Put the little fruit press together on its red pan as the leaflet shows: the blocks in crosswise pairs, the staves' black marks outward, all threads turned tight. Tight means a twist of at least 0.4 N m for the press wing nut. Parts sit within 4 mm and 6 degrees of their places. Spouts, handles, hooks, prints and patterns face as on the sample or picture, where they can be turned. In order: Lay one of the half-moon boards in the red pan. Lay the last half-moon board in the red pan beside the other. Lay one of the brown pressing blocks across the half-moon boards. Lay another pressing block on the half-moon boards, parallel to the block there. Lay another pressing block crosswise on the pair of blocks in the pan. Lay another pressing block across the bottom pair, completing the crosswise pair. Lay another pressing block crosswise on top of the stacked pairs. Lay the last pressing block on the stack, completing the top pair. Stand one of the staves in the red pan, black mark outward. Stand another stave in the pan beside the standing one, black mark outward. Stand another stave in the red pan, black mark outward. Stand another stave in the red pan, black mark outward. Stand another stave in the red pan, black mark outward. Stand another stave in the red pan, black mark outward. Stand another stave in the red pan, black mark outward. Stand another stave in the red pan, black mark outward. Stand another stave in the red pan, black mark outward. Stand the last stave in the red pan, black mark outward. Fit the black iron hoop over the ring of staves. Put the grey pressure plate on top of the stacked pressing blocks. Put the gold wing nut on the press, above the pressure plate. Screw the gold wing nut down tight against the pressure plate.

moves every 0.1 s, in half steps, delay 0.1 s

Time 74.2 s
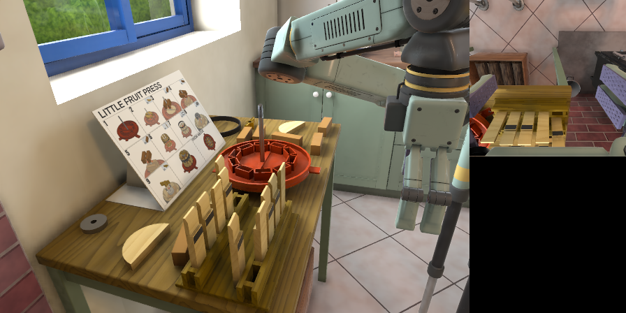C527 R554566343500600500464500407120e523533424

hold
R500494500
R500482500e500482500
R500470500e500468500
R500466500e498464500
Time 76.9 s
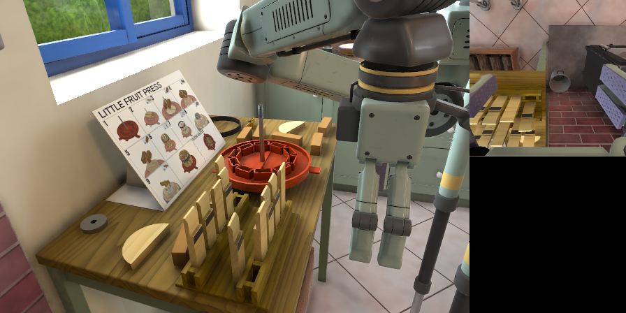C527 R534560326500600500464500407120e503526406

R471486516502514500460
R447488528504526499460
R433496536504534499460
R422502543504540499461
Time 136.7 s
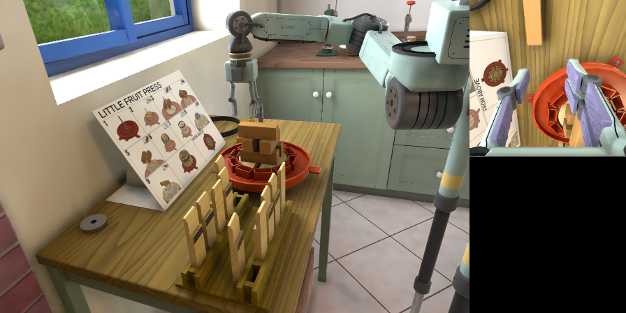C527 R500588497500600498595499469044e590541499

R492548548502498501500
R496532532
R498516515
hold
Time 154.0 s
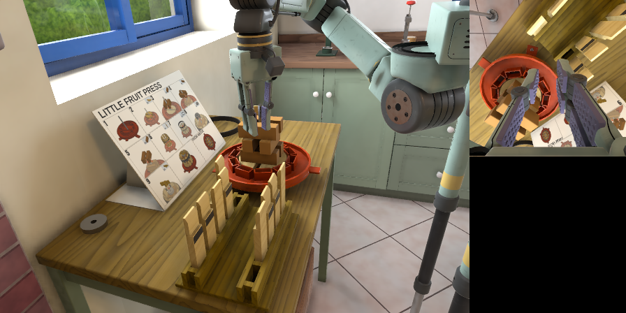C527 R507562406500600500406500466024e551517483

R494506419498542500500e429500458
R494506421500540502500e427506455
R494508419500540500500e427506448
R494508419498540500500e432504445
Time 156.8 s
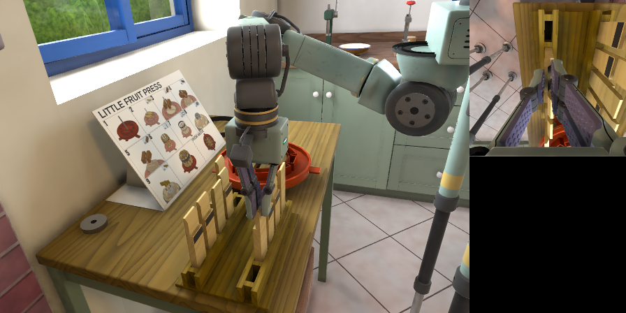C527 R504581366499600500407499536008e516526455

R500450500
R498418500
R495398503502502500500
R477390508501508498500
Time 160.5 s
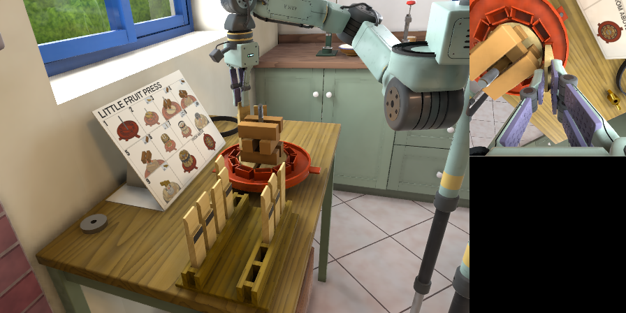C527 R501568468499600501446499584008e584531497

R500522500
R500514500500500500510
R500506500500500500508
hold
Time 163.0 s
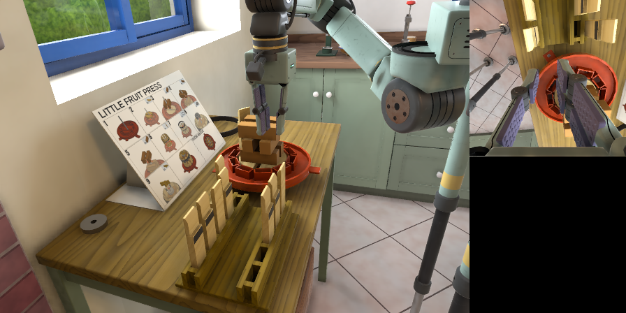C527 R515566407500600501410500543024e557518486

R512536449498486500500e439532487
R507524469498490500500
R504512484
hold
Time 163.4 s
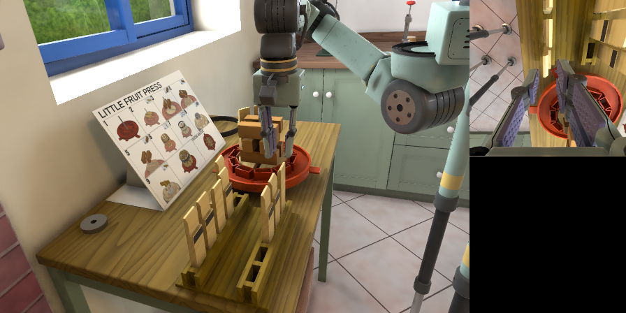C527 R517572399500600500407500536024e548522483

hold
hold
R500512500
R500526500
R500536502502500500500
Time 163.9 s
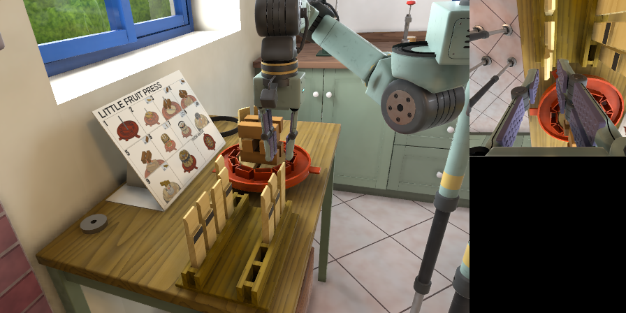C527 R517574399500600500407500536024e548523484

R500538502
R502534500
R500524500500500500477
R500514500
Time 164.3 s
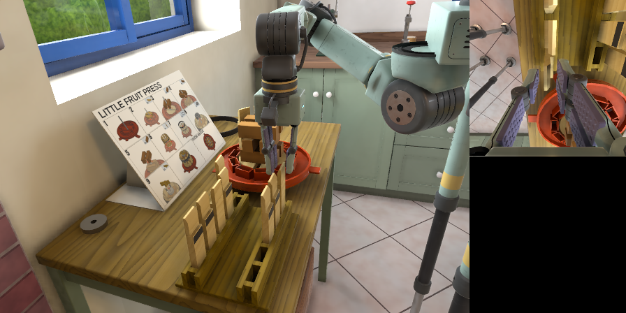C527 R517581399500600501407500536024e547525484

R500508500
hold
hold
hold
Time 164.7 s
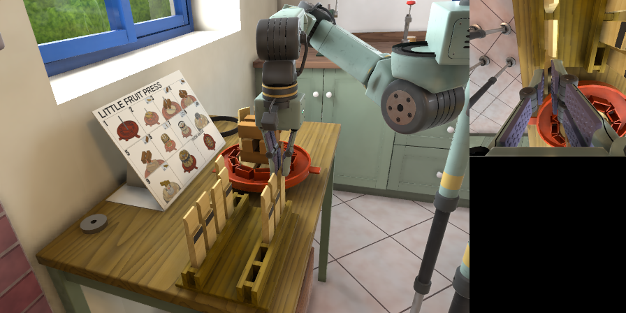C527 R517582399500600501407500536008e547525484

hold
hold
R500478500
R498454500
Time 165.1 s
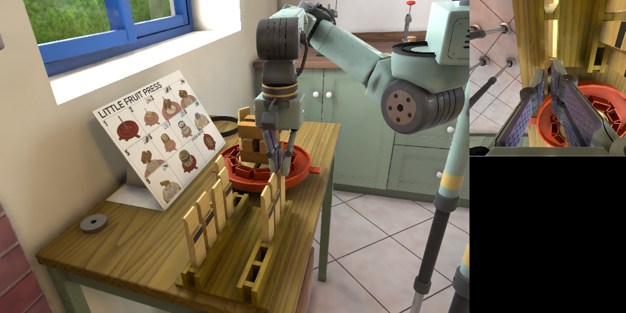C527 R517581399500600500407500536008e547525484

R497424503
R491412513500500500500
R471426538
R449452567
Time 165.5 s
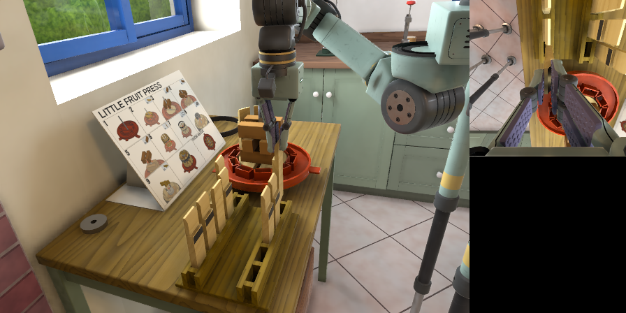C527 R515565402500600500407500536007e550521484

R435470585
R434480589
R434486591
R439490594e534494512
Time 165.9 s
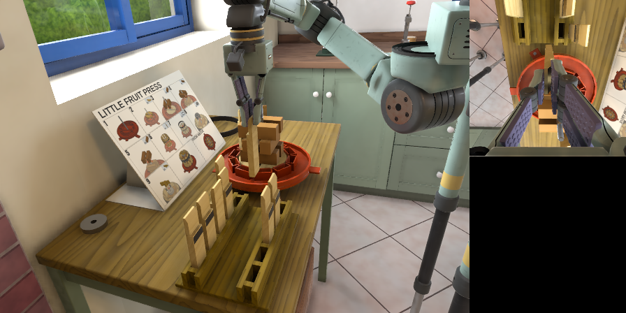C527 R501560420501600500407501536007e554526488

R443492599e537486509
R450494604
R463502606
R478512607e547500515
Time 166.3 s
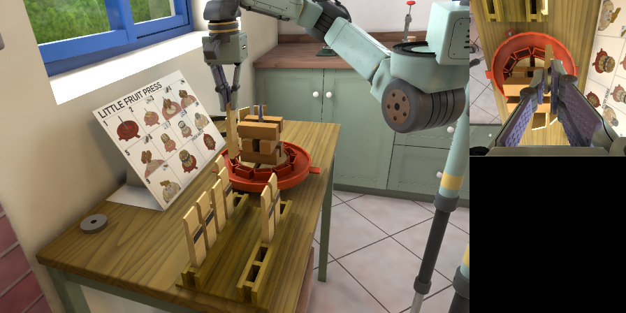C527 R491558441500600500407501536007e561526491

R500522597e560496516
R518528578
R518532555
R512528530
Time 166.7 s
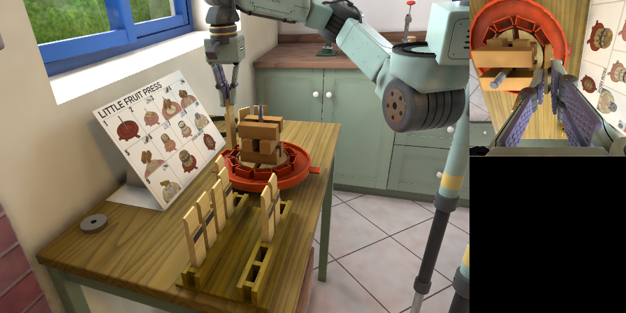C527 R493564457500600500407500536007e571528494

R505516511
hold
hold
R500508500
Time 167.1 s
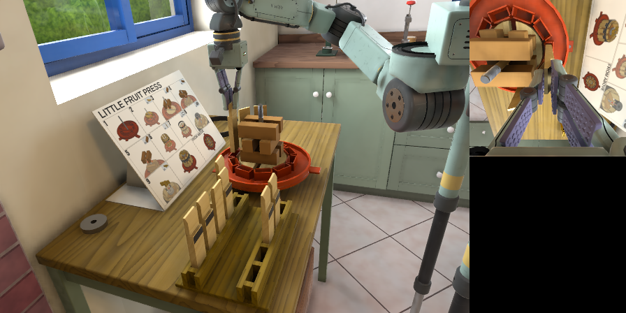C527 R493566459500600500407500536007e572529495

R500516500
R500520500
R500518500500500502500
R500522500
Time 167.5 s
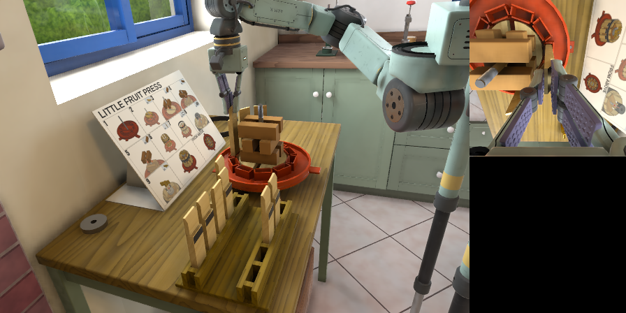C527 R493569459500600501407500536007e573531496

R500526500
R500522500
R500516500500500500510
R500506500500500500508
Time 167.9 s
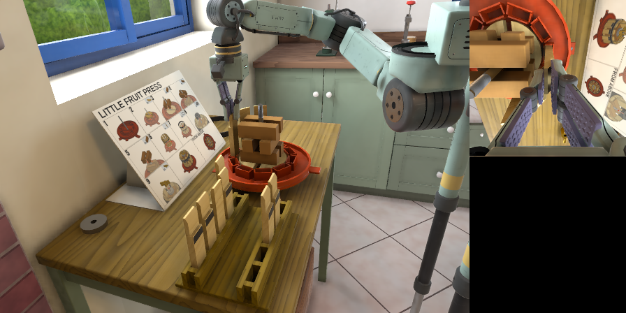C527 R493574459499600501407499536008e573533496

R500502500
hold
hold
hold
R500482500
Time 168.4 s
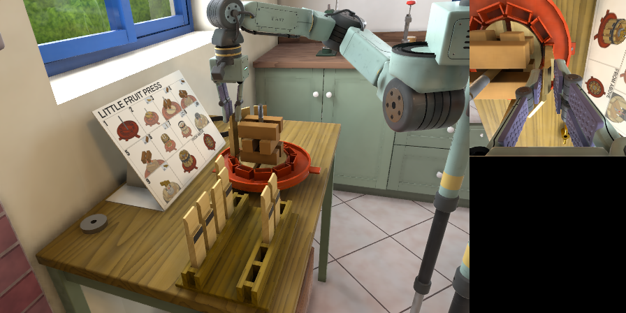C527 R493574459499600501407499536016e573533496

R500464494
R496454470
R490460445500498500508
R484476420
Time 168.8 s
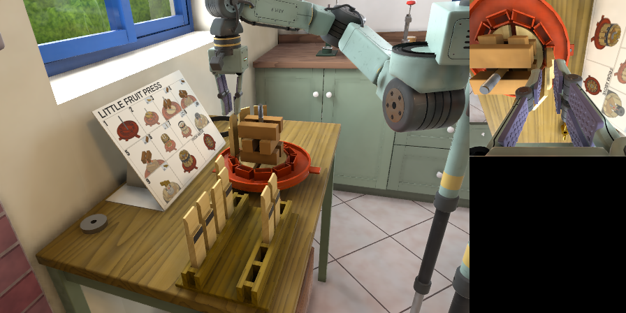C527 R493566453499600501406499535016e570528494

R482496405500498498500
R483506401
R483508401
R483508401498498500500
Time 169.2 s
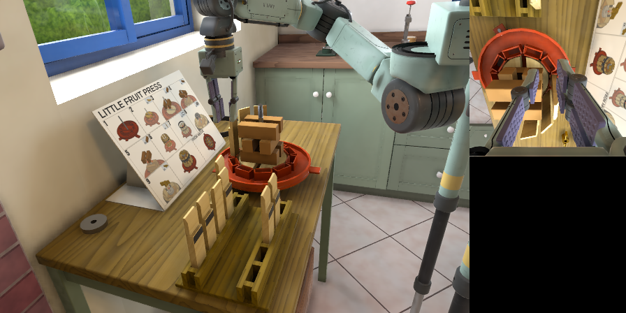C527 R489566433500600501406500535024e557524489

R482510405
R484514413498498500500
R486518427
R492520453498498500500
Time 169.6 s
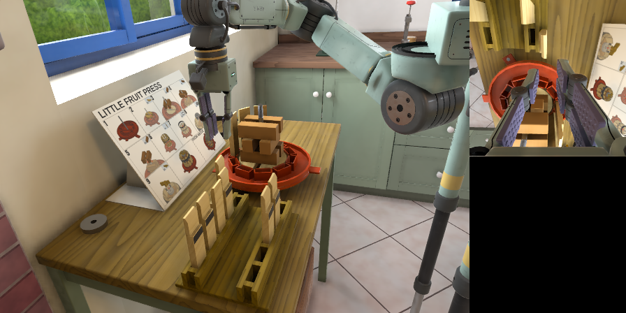C527 R486569415500600501406500533024e545522482

R496520476
R498512492
hold
hold
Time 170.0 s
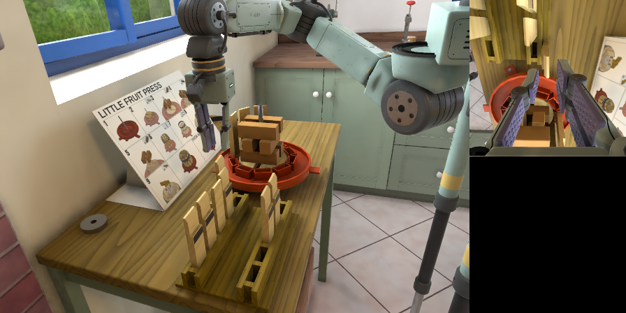C527 R485572412500600500406500533024e543522481

hold
R502512500500498500500
R501526498
R502538500502498500500
R502542500
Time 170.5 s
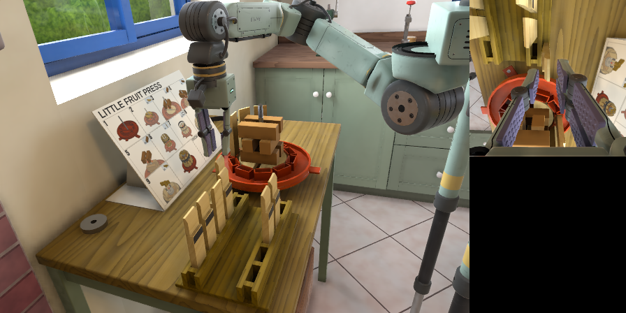C527 R485576412500600500405500532024e543524481

R502534500500498500500
R500524500500498500477
R498514500
R500510500
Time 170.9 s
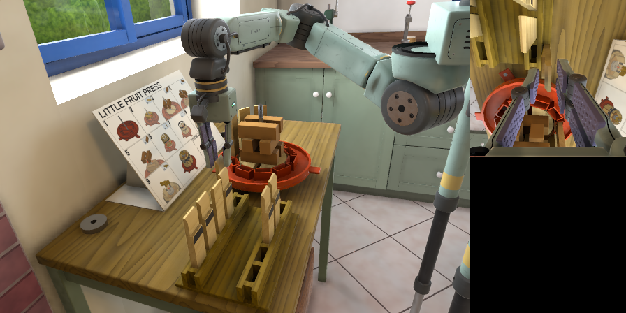C527 R486582412500600501405500531018e542527482

hold
hold
R500500500
hold
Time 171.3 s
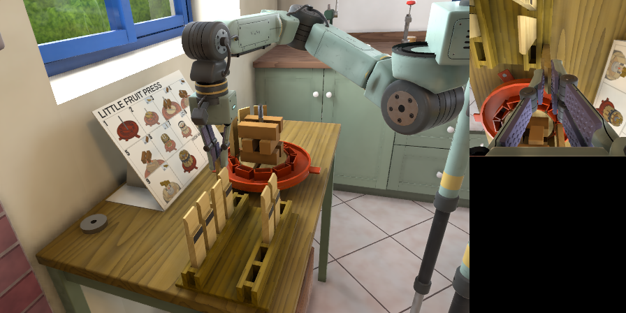C527 R486582412500600501405500531008e542527482

hold
hold
R500478500
R500450500
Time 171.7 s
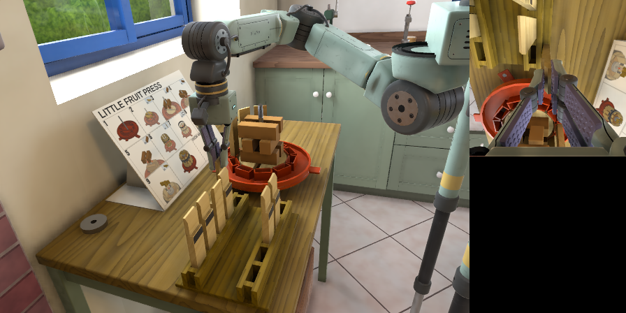C527 R486581412500600501405500531007e542526482

R507422502500496500500
R518408508500490500500
R549424521500478500500
R579450534500468500500
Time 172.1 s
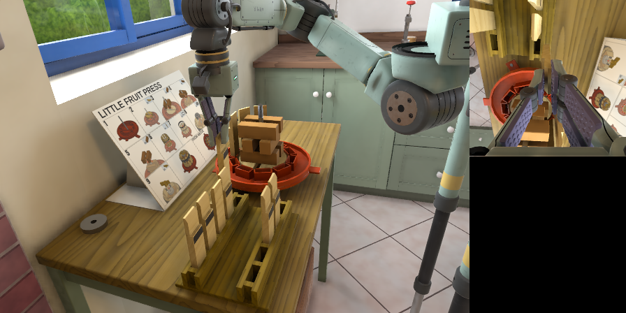C527 R490564414500600501403499523007e547520482

R596472544500462498500
R601480548500458498500
R600484551500458498500e591520541
R596484552501460498500e603504532
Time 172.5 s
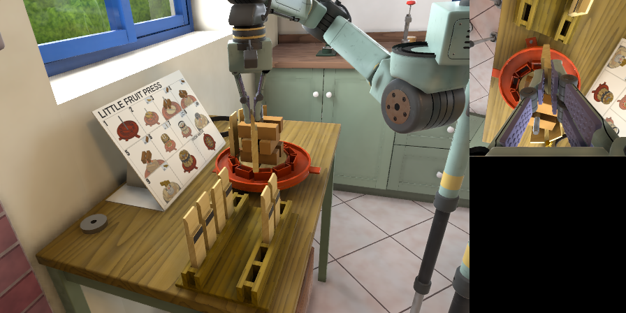C527 R510559423499600500400499495007e564525491

R590482555501460498500e613498523
R584484561501458498500e618504517
R574484570499458496500e624502508
R564486581499458496500e628500498
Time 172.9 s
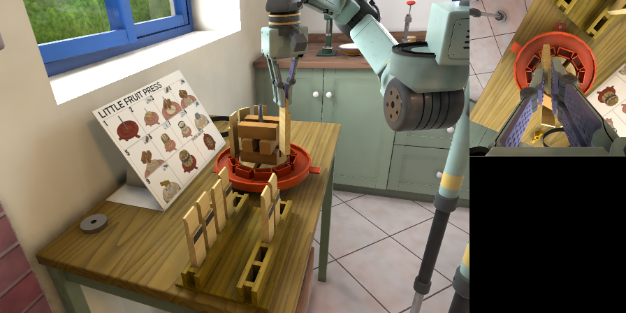C527 R527556436499600500406499467007e588525495

R544490590500460498500e617498489
R520496596502460500500e597494484
R496510598502458500500e571486480
R477522588502460500500e535496491
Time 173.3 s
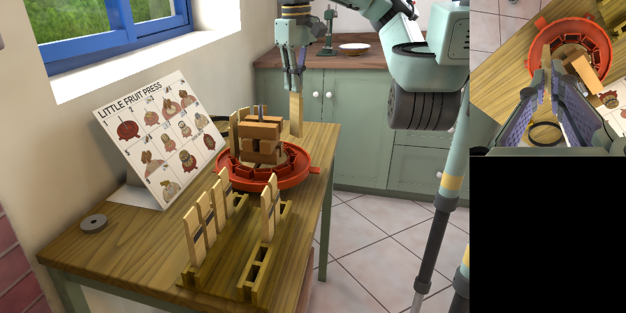C527 R532555455500600500419500441007e608525492

R460538570502462500500e499508504
R451548552502468501500e485504506
R462546530502476501500e486502503
R479534516500486502500
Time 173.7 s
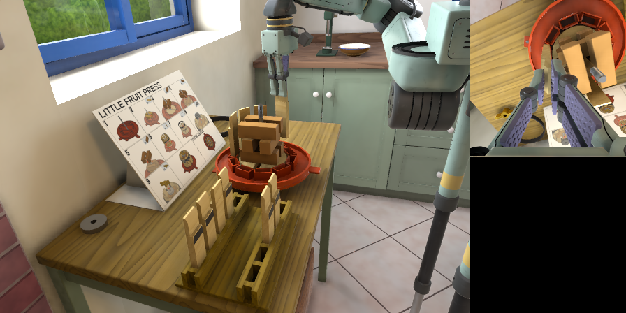C527 R524563466501600500435501424007e607525493

R491520506500494502500
hold
hold
hold
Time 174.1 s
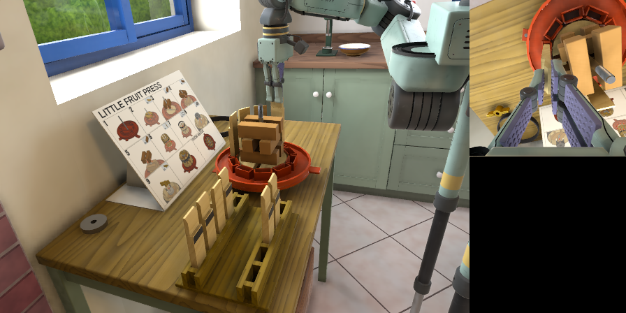C527 R523566467500600500437500422007e607527494

R500508498
R500518498
R500520500
R500518500500498500500
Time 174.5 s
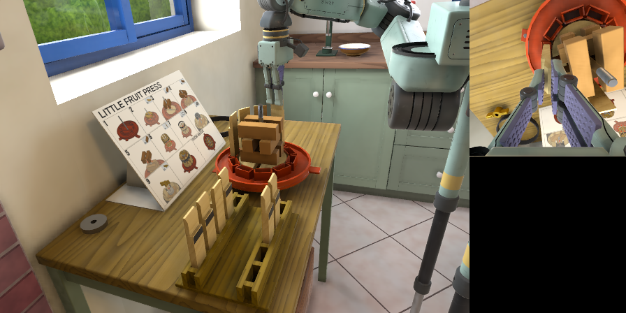C527 R523568467500600500437500422007e607528494

R500522500
R500526500
R500522500
R500516500500502500510
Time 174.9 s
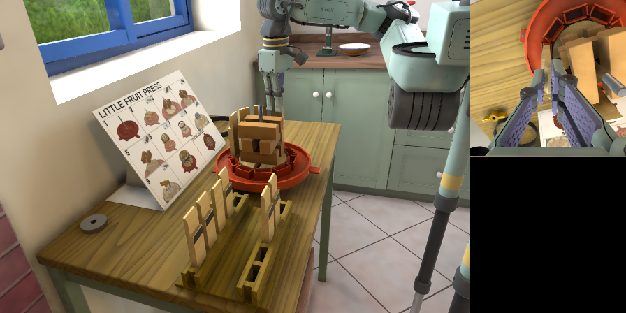C527 R523573467500600500438500422007e607531495

R500508500500500500508
hold
hold
hold
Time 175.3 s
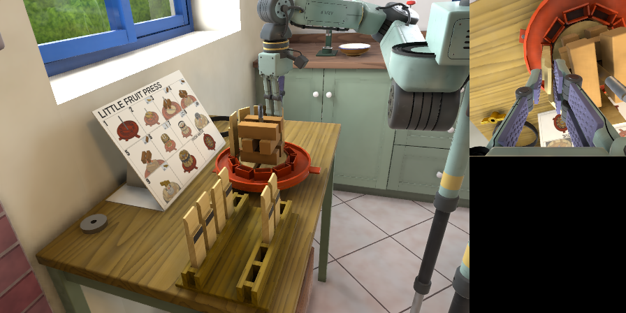C527 R523574467500600500438500422016e607531495

hold
R500478500
R497456497500504500500
R488440478500514500500e484452487
R479440458500526500508
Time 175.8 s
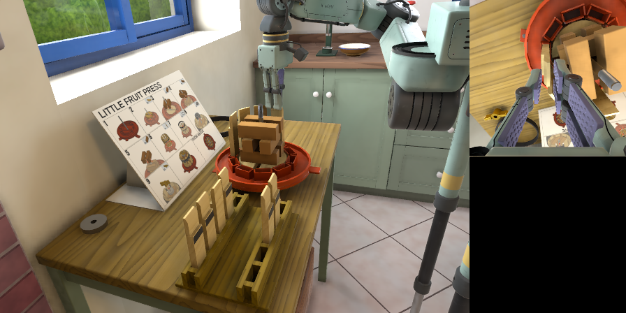C527 R522567465500600500434500425016e605526494

R470450438500534500500
R465462426500538500500e438460491
R461474421500540500500e427478498
R459480422498540500500e421486497
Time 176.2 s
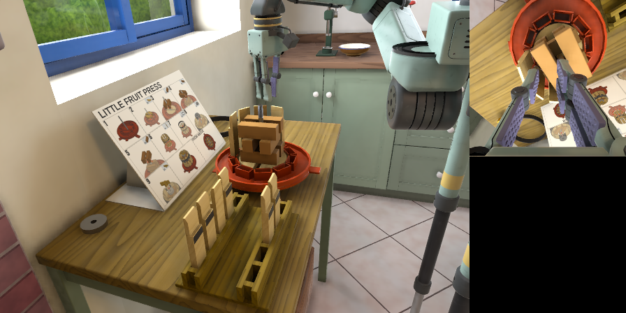C527 R515558451500600501417501444024e594517491

R461486421498538500500e423482491
R462490423498538500500e419490490
R462498425500538500500e413502491
R460502424500540500500e407510491
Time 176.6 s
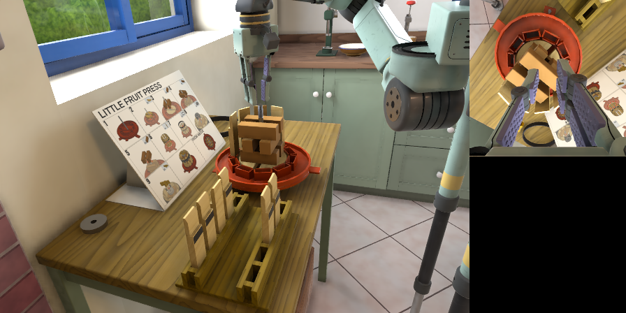C527 R507556435500600501405501469024e576514489

R460508424498540500500e411506483
R460514425498540500500e418504480
R463520427500540502500e415512476
R461524427500538502500e413520475
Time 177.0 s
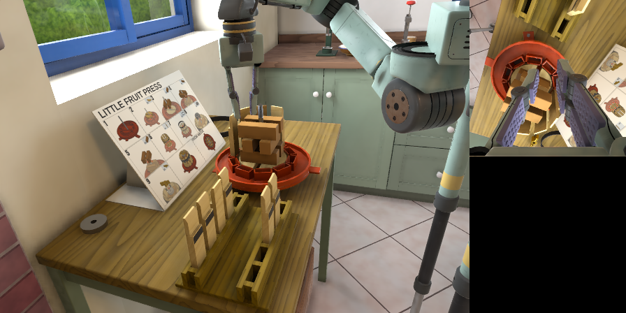C527 R499558419500600501400500497024e558516485

R460530425498538500500e417514467
R461534429498538500500e424518468
R465536435498536500500e431516466
R469538442499532502500e438522468
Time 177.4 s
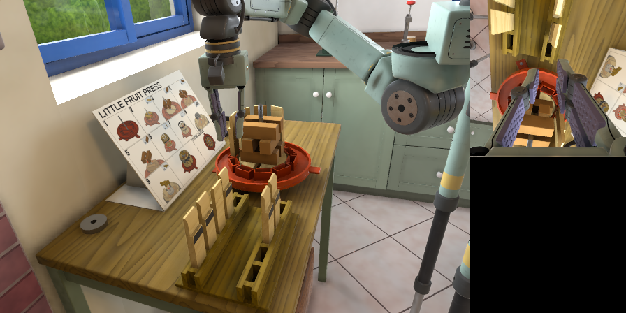C527 R491565404501600500403501524024e541519478

R477532458500524502500e455524478
R488524476500516500500e470524489
R493512489e487514497
Re496506501
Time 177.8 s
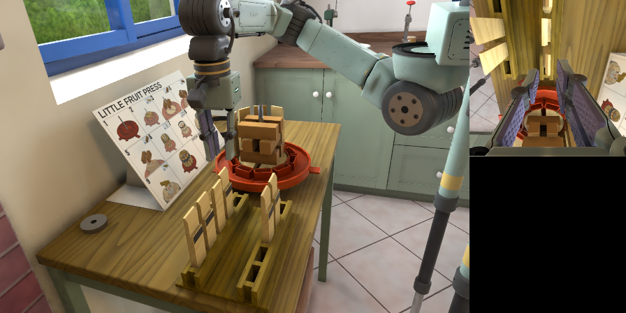C527 R488570398501600500407501536024e534523474

R500500500
hold
R500502500
R500512500
R500526500
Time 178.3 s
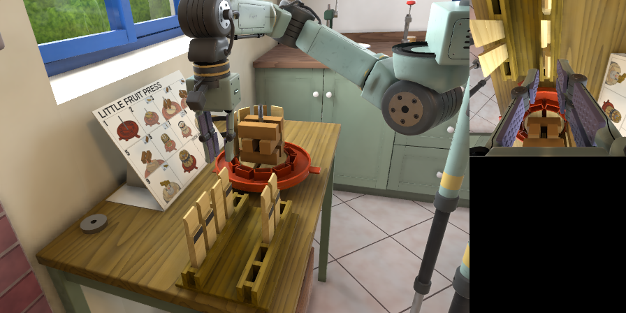C527 R488571398501600500407500536024e534524474

R500538502500502500500
R502540500
R502534500
R500522500500500500477
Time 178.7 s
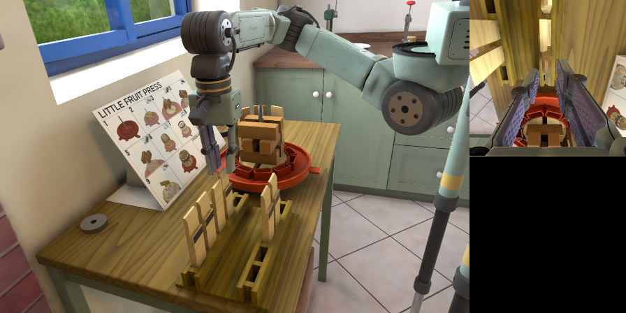C527 R488579398501600500407500536024e533527475

R500514500
R500508500
hold
hold
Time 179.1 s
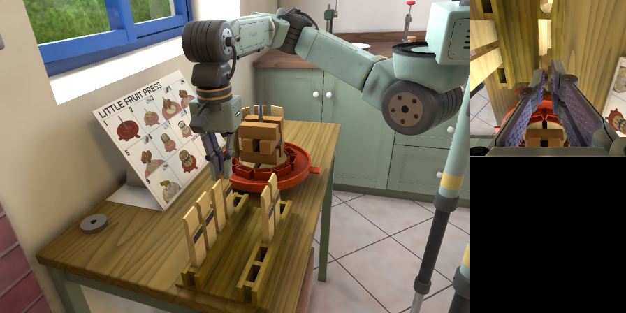C527 R488581398501600500407501536008e533528476

R500482500
R500458500
R502428501
R508412506500496500500
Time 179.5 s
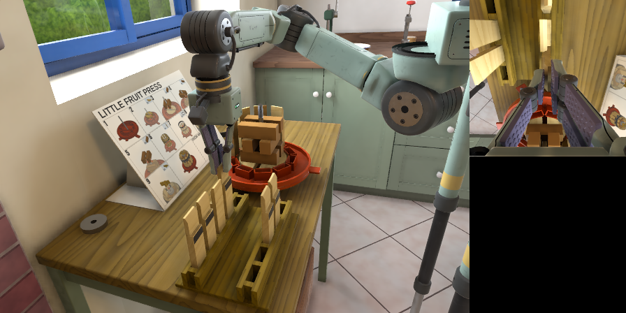C527 R488573398501600500407500536008e534524475

R534426528500488500500
R560454551500480500500
R575476566500476500500
R580486570500476498500
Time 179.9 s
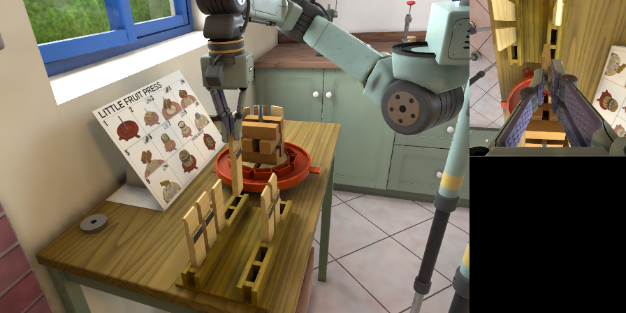C527 R498561407499600500403499525008e544523482

R580492572500476498500e591520555
R578494573501476498500e601510548
R579494577501476498500e616504543
R576496578501476498500e620508535
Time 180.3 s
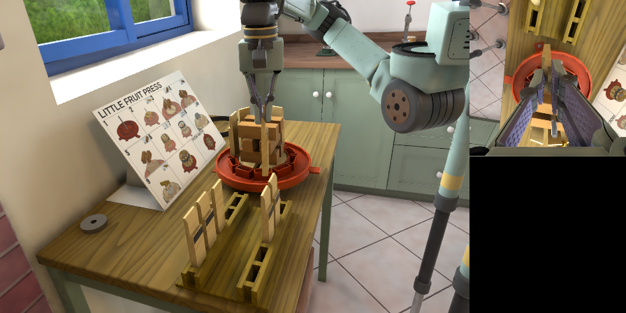C527 R515560422500600500400500508008e565526492

R570498581502474500500e633504526
R567500586500474500500e648496512
R556504591500474498500e644492498
R540510593501474498500e626498491
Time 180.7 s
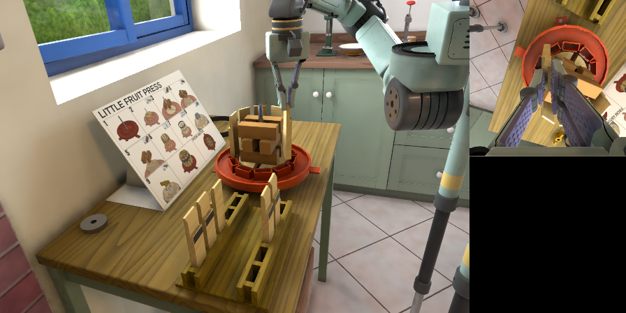C527 R528560439499600500401499490007e594526495

R518516588502476500500e588506490
R501518576502480500500e557500490
R493520555502486500500e530502495
R494518533
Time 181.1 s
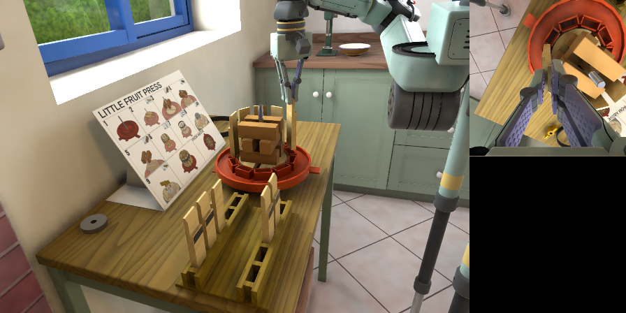C527 R530563455500600500403500475007e608527493

hold
R499504502500498500500
R500500500
R500500500500500500500
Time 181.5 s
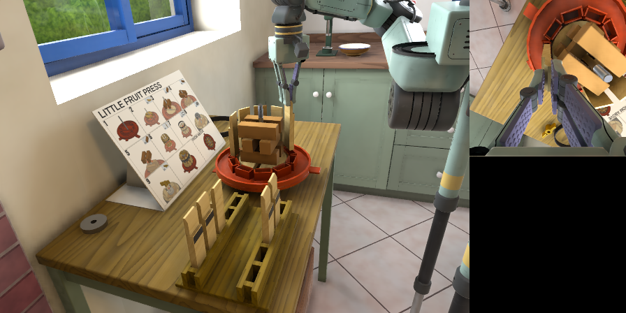C527 R530565457500600500403500474007e608529494

R500500500
R500508500
R499516502500500498500
R499518502
R498516500
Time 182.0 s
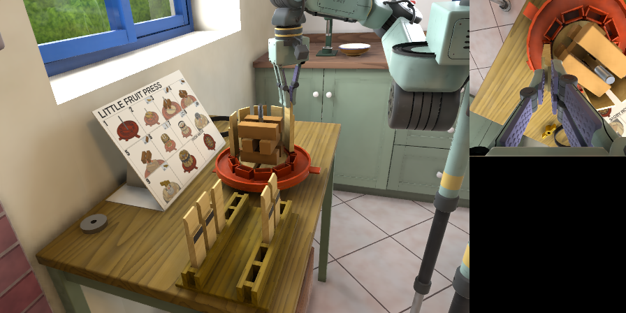C527 R529567457501600500403501474007e608530494

R500522498
R500526500
R500522500
R500514500500500500510
